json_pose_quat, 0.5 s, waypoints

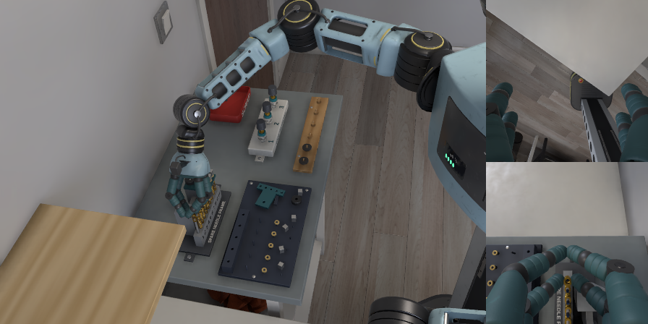R 583 -304 146, 33 47 -82, 82 -58 0, 0, tips 19 -7 130, 19 7 130, -19 12 131, -19 -11 131. L 443 260 285, 0 0 -100, 0 -100 0, 112, tips 19 66 131, 19 -66 131, -19 -66 131, -19 66 131. Base. Camera 628 460 1072, -16 -66 -73, -93 35 -11
{"right": {"position": [0.583, -0.304, 0.146], "rotation": [0.139, -0.847, -0.439, -0.266], "gripper": 0.000, "thumb": [0.019, -0.007, 0.130], "index": [0.019, 0.007, 0.130], "middle": [-0.019, 0.012, 0.131], "ring": [-0.019, -0.011, 0.131]}, "left": {"position": [0.443, 0.260, 0.285], "rotation": [0.000, 1.000, 0.000, -0.001], "gripper": 0.112, "thumb": [0.019, 0.066, 0.131], "index": [0.019, -0.066, 0.131], "middle": [-0.019, -0.066, 0.131], "ring": [-0.019, 0.066, 0.131]}, "base": [0.000, 0.000, 0.000]}

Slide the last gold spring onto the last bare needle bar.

{"right": {"position": [0.582, -0.305, 0.110], "rotation": [0.140, -0.846, -0.442, -0.265], "thumb": [0.019, -0.005, 0.130], "index": [0.019, 0.004, 0.129], "middle": [-0.019, 0.006, 0.129], "ring": [-0.019, -0.005, 0.129]}, "left": {"position": [0.443, 0.259, 0.285], "rotation": [0.001, 1.000, 0.001, -0.001]}}
